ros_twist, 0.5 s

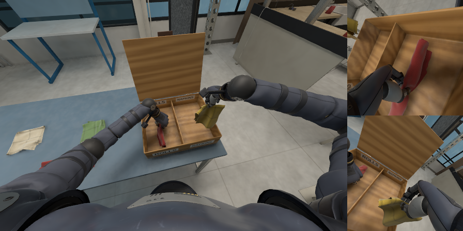R 489 -170 292, 0 0 -100, 99 11 0, 0, tips 16 43 122, 21 57 125, 4 57 125, -13 52 122, -28 54 110. L 521 95 41, 21 30 -93, 21 92 34, 0, tips 17 -41 123, 22 -57 126, 4 -56 125, -13 -51 122, -27 -52 109. Base. Head 0 54. Camera 123 0 715, 58 0 -81, 0 -100 0

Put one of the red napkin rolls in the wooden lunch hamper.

right_twist: {linear: {x: 0.000, y: 0.000, z: 0.000}, angular: {x: 0.00, y: 0.00, z: 0.00}}
right_gripper: {position: 0.000}
right_thumb: {thumb_x: 0.000, thumb_y: 0.000, thumb_z: 0.000}
right_index: {index_x: 0.000, index_y: 0.000, index_z: 0.000}
right_middle: {middle_x: 0.000, middle_y: 0.000, middle_z: 0.000}
right_ring: {ring_x: 0.000, ring_y: 0.000, ring_z: 0.000}
right_little: {little_x: 0.000, little_y: 0.000, little_z: 0.000}
left_twist: {linear: {x: 0.009, y: -0.038, z: -0.020}, angular: {x: -0.27, y: -0.06, z: 0.00}}
left_gripper: {position: 0.000}
left_thumb: {thumb_x: 0.000, thumb_y: 0.000, thumb_z: 0.000}
left_index: {index_x: 0.000, index_y: 0.000, index_z: 0.000}
left_middle: {middle_x: 0.000, middle_y: 0.000, middle_z: 0.000}
left_ring: {ring_x: 0.000, ring_y: 0.000, ring_z: 0.000}
left_little: {little_x: 0.000, little_y: 0.000, little_z: 0.000}
cmd_vel: {linear: {x: 0.000, y: 0.000}, angular: {z: 0.000}}
head: {pan: 0.00, tilt: 0.00}
